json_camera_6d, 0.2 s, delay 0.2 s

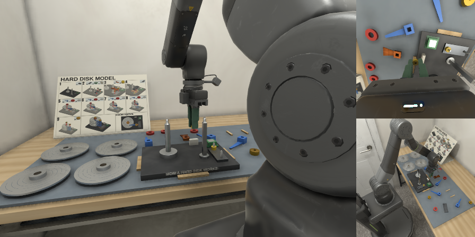R 53 21 622, 2 97 24, 40 22 -89, 14. Base. Camera 261, -3 -97 -24
{"arm": {"position": [0.053, 0.021, 0.622], "rotation": [0.916, -0.117, 0.384, 0.401, 0.216, -0.890], "gripper": 0.014}, "base": [0.000, 0.000, 0.000]}

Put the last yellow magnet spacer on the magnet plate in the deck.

{"arm": {"position": [0.103, 0.044, 0.532], "rotation": [0.982, -0.072, 0.176, 0.188, 0.236, -0.954], "gripper": 0.008}, "base": [0.000, 0.000, 0.000]}
